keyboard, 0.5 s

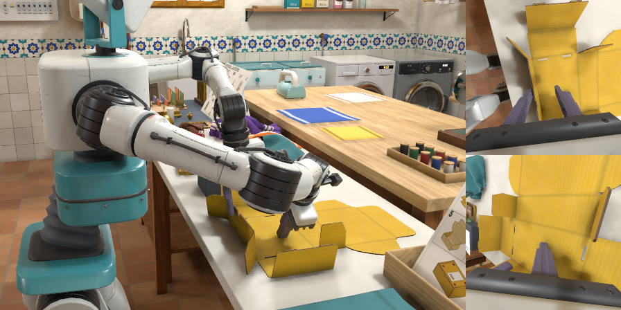R 129 561 1182, -16 82 54, 25 57 -79, 0. L 32 501 1208, 13 99 4, 95 -13 28, 60. Base. Camera 578, 0 29 96, 100 -1 0

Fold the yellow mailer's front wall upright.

R> a11 r86 s51 k11 e1 l3 L> a27 f42 w29 k15 e1 j2
